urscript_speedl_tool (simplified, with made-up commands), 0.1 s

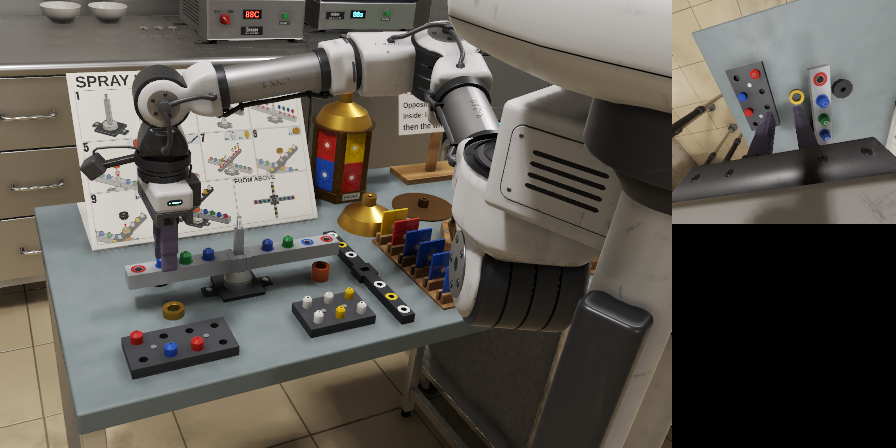R -191 473 777, 0 100 -1, -45 0 89, 26. Base. Camera 590, 4 46 89, 100 -9 0

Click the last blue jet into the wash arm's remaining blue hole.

speedl(in_tool([0.032, -0.201, 0.085, 0.00, 0.00, 0.00]), a=5)
rq_move(194)
set_base([0.000, 0.000, 0.00])
